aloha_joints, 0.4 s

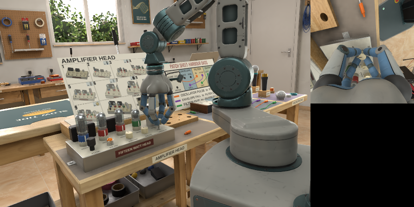R joints 50 -57 -8 137 0 51 -98, 410 -93 81, 0 0 -100, -27 96 0, 17, tips 0 -17 157, 17 0 157, 0 19 156, -19 0 157. Torso joints 557. Base. Camera -31 525 306, 57 -79 -22, -82 -58 -7
[0.864, -0.999, -0.141, 2.389, -0.001, 0.894, -1.709, 0.11, 0.000, -0.017, 0.157, 0.017, 0.000, 0.157, 0.000, 0.019, 0.156, -0.019, 0.000, 0.157, 0.557, 0.000, 0.000, 0.000]

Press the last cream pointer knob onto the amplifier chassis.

[0.863, -0.998, -0.118, 2.410, -0.001, 0.849, -1.711, 0.01, 0.000, -0.006, 0.151, 0.001, 0.000, 0.148, 0.000, 0.004, 0.148, -0.002, 0.000, 0.148, 0.557, 0.000, 0.000, 0.000]
